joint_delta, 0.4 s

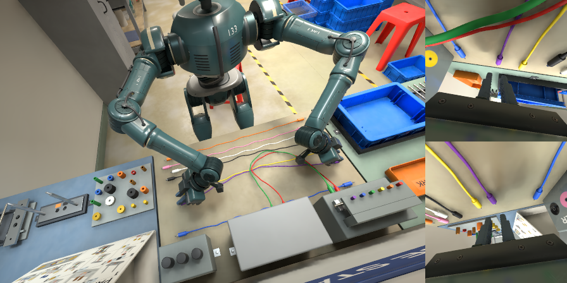R joints 94 24 -120 79 -105 99 -32, 517 -283 863, -1 -69 -73, 100 -2 0, 19. L joints 92 31 -117 85 -118 96 -42, 533 316 862, 13 69 -72, -98 18 -1, 19. Torso joints 368. Base. Camera 781 -130 1538, -57 3 -82, 25 96 -14

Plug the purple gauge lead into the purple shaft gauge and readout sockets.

R490497498487499495502500 L490495498489498494505500 B500500500
